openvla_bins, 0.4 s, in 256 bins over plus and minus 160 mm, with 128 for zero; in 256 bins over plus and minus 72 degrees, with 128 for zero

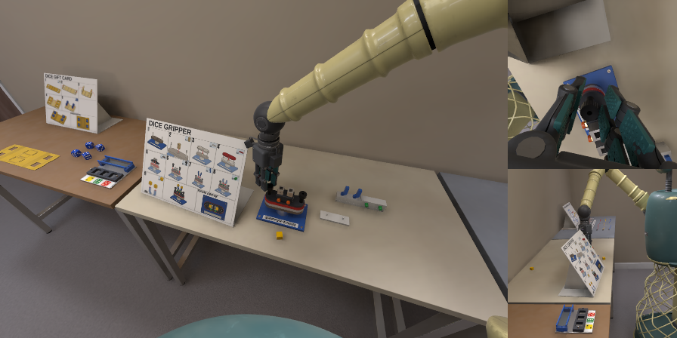R 42 40 680, 0 76 65, 81 -38 45, 29. Base. Camera 605, 0 -76 -65

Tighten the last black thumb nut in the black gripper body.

123 135 120 128 59 69 67 128 128 128
